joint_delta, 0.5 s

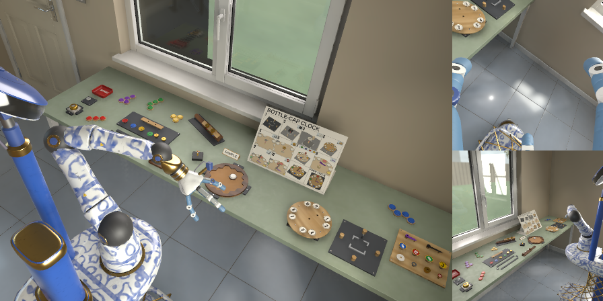R joints 92 -54 51 141 23 35 114, 319 -201 349, 20 -73 -66, -97 -25 -3, 142, tips 0 -82 147, 71 41 147, -71 41 147. Torso joints 512. Base. Camera -323 -664 1352, 61 40 -69, 60 -80 6

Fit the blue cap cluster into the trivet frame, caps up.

R477531480499496470464500
